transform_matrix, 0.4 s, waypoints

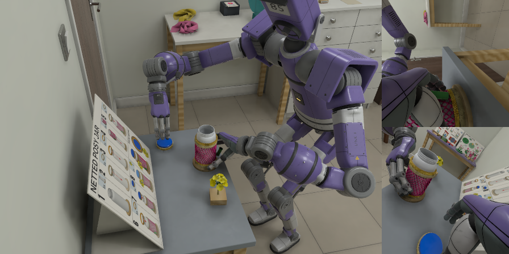R 573 -107 860, 0 0 -100, 34 94 0, 76, tips 15 2 124, 21 92 126, 4 92 125, -12 93 122. L 482 51 813, 77 -30 -56, 33 94 -5, 89, tips 15 5 124, 21 -99 125, 4 -99 125, -13 -99 122. Camera 933 779 1588, -37 -70 -60, -88 47 0
right matrix: -0.939 0.343 -0.003 0.573 0.343 0.939 0.000 -0.107 0.003 -0.001 -1.000 0.860; gripper: 0.076; thumb: 0.015 0.002 0.124; index: 0.021 0.092 0.126; middle: 0.004 0.092 0.125; ring: -0.012 0.093 0.122
left matrix: -0.544 0.329 0.772 0.482 0.148 0.943 -0.298 0.051 -0.826 -0.048 -0.562 0.813; gripper: 0.089; thumb: 0.015 0.005 0.124; index: 0.021 -0.099 0.125; middle: 0.004 -0.099 0.125; ring: -0.013 -0.099 0.122

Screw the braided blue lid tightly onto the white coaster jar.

right matrix: -0.939 0.345 -0.001 0.573 0.345 0.939 0.000 -0.106 0.001 0.000 -1.000 0.861; thumb: 0.015 0.001 0.124
left matrix: -0.545 0.322 0.775 0.484 0.142 0.946 -0.293 0.051 -0.827 -0.049 -0.561 0.802; gripper: 0.088; index: 0.021 -0.098 0.125
